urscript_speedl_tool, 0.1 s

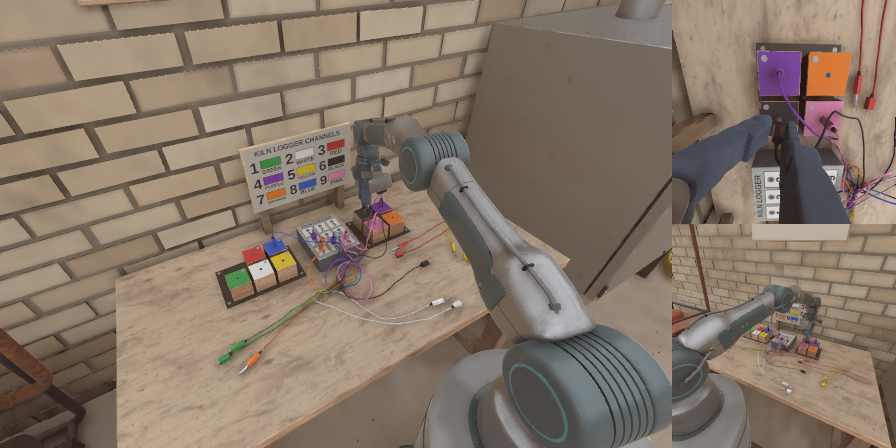R 85 646 892, 1 100 -4, 21 -4 -98, 17. Base. Camera 760, -2 64 77, 100 3 0

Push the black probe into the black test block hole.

speedl(in_tool([0.000, 0.000, 0.000, 0.00, 0.00, 0.00]), a=5)
rq_move(255)
set_base([0.000, 0.000, 0.00])
